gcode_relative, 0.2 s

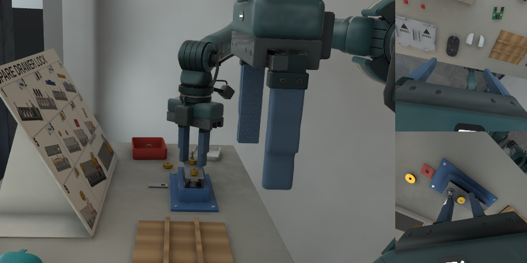R 456 -200 69, 0 0 -100, -75 67 0, 37. L 438 342 253, 0 0 -100, 0 -100 0, 110. Base. Camera 521 709 360, -8 -97 -25, -100 7 5

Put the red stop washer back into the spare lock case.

T1 G91 G1 X0.0 Y0.0 Z4.0
